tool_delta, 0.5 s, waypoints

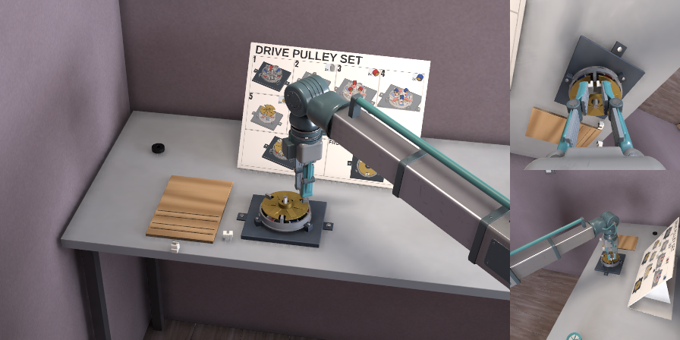R 102 1096 1480, 0 100 0, 35 0 -94, 19. Base. Camera 1185, 0 58 82, 100 0 0

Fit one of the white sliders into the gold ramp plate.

R501499509500500501481 B500500500
